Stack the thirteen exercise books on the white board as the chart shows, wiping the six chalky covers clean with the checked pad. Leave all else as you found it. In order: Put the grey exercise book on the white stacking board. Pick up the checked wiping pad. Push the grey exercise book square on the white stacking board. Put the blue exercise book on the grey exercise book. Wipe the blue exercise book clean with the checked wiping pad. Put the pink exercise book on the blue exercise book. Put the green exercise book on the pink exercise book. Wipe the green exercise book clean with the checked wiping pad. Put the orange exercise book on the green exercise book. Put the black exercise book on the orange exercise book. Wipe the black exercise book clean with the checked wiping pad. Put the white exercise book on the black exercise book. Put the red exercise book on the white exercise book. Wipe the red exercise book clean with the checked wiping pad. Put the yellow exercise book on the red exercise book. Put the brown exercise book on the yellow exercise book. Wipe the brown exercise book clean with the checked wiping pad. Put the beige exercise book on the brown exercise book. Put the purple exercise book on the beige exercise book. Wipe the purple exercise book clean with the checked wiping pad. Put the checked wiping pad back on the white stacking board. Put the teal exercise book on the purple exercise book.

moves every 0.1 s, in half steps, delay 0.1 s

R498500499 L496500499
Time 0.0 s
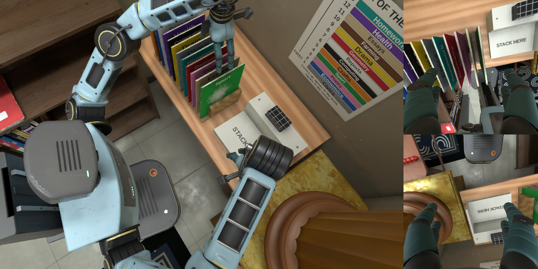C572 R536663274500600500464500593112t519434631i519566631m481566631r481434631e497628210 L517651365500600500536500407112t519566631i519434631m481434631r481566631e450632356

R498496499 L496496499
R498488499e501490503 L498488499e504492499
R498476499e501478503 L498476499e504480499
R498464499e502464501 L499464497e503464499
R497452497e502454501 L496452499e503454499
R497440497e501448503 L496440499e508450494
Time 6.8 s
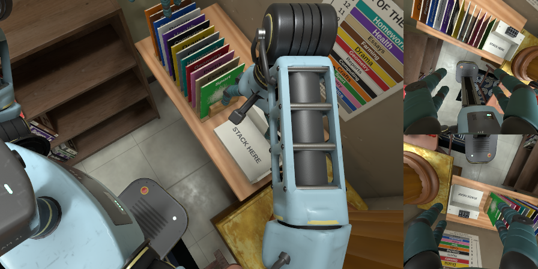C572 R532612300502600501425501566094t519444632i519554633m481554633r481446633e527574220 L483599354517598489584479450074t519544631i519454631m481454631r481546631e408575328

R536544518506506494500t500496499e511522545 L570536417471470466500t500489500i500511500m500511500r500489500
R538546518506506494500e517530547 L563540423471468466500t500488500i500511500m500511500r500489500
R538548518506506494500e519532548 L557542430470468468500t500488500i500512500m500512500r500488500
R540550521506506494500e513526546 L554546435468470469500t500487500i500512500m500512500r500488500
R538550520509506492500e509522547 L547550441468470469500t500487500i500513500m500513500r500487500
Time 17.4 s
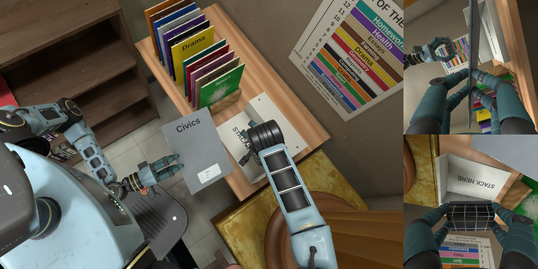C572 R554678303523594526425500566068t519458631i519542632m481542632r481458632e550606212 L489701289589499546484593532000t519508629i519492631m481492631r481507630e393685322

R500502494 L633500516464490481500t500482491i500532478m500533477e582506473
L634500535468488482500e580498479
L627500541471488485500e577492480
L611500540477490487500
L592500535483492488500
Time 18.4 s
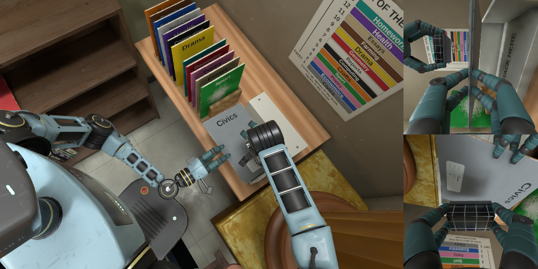C572 R554678303523594526425500566068t519458631i519542632m481542632r481458632e550606212 L527701298583500556500600500000t519508630i519492631m481492631r481507630e420687308

L501500498
hold
Li500532477m500533476r500470480
hold
hold
L501502498503500499500
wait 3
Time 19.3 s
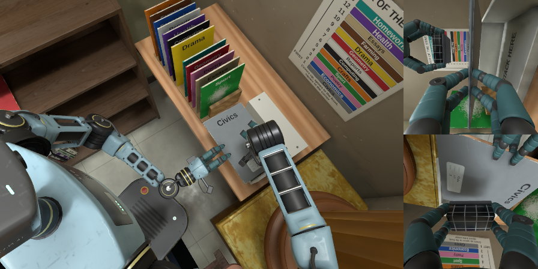C572 R554679303523594526425500566068t519458631i519542632m481542632r481458632e550606212 L527701299583500556500600500000t519508630i519492631m481492631r481507630e420687308

L501516496500500500500
L505534497
L510566495499500502500
L513592493497500503500
L515602492496502505500e521500473
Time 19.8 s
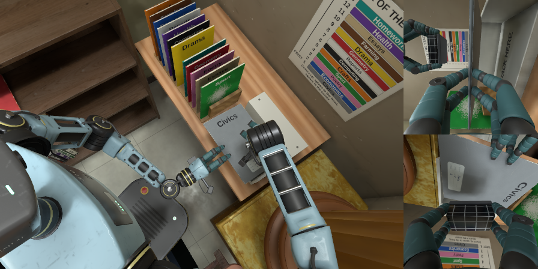C572 R554678303523594526425500566068t519458631i519542632m481542632r481458632e550606212 L528705299583500556500600500000t519508630i519492631m481492631r481507630e421687307

L513598493493502508500e520498475
L509574497488502517500e511496491
L505552497484500526500
L503534499477500535500
L503526499476502539500
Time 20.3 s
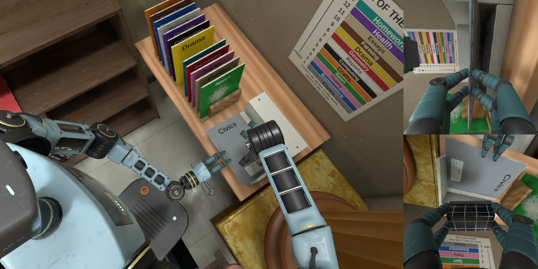C572 R554678303523594526425500566068t519458631i519542632m481542632r481458632e550606212 L530723298582513556489599493000t519508630i519492631m481492631r481507630e424687301

L504524499475502540500
L504522499476502539500
L504520499480502531500
L503518497484502524500i500530479m500530478
L504522495i500529480m500529480r500467478
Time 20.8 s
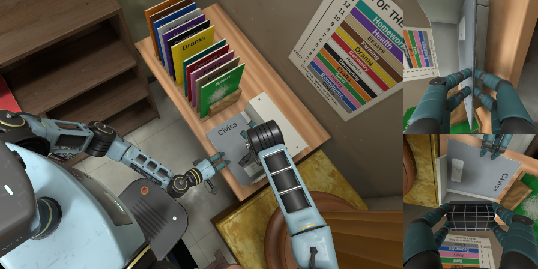C572 R554679303523594526425500566068t519458631i519542632m481542632r481458632e550606212 L530729299576541550465591477000t519510631i519494629m481494629r481510632e423687303

L504526495495502509500t500484492i500522486m500522486r500473484
L502522494t500494498i500508497m500508497r500490496
Lt500501500i500499501m500498501r500501500
Lt500502499i500496500m500496500r500502499
Lt500504499i500495500m500495500r500504499
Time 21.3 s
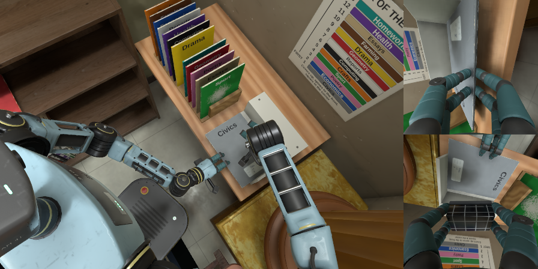C572 R553678303523594526425500566068t519458631i519542632m481542632r481458632e550606212 L531732298574546549461589475002t519512632i519493630m481494629r481512632e424687302

Lt500505499i500492501m500491501r500506499
Li500491501m500490501r500505499
Lt500502500i500492501m500492501r500502499
L497502497i500496501m500497501
L479502485i500499500
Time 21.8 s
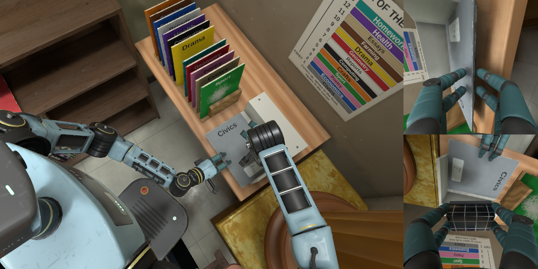C572 R554679303523594526425500566068t519458631i519542632m481542632r481458632e550606212 L531732298574547548460588475019t519518631i519482631m481482630r481517631e424687302

L463498472i500501500e474508517
L462484474500502500500m500501500
L478472485500504500500
L511474505
L538484520
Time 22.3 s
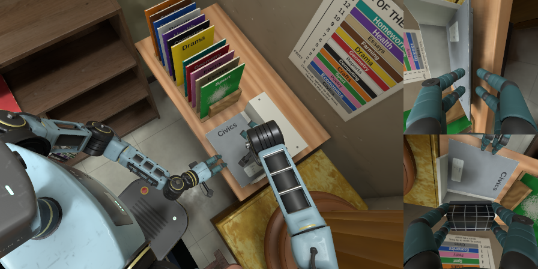C572 R554678303523594526425500566068t519458631i519542632m481542632r481458632e550606212 L525729295575547547460588475018t519517631i519483631m481482631r481517631e420688304

L549494525
L545498522
L529500513
L517500505
Lr500500501
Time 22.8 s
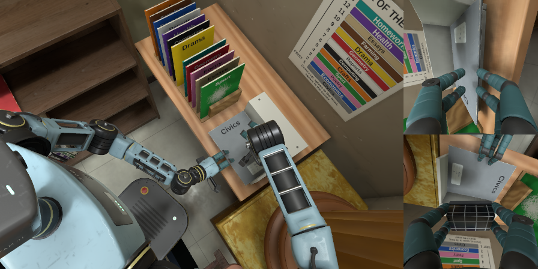C572 R554679303523594526425500566068t519458631i519542632m481542632r481458632e550606212 L533728299575547547460588475018t519517631i519483631m481483631r481517631e425686304

hold
Lr500499501
Lt500499500
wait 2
L492502493
L483500488r500498499
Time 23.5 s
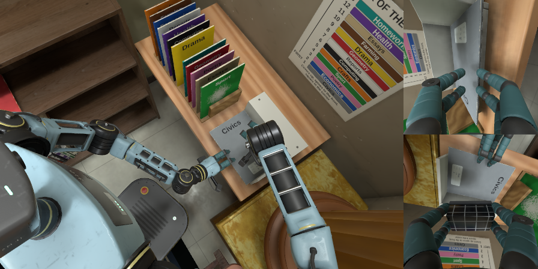C572 R554678303523594526425500566068t519458631i519542632m481542632r481458632e550606212 L533728299575547547460588475018t519517631i519483631m481483631r481518632e425686304

L468494488504502499500t500494498i500508497m500509497r500490496
L453486496509502499500t500493497i500511496m500511496r500488495e463504532
L440482517517502499500t500493497i500511496m500511496r500488496e451502550
L431480541527504502500t500501501i500499501m500499501r500501501
L426482569536508505500t500498500i500502500m500503500r500498500
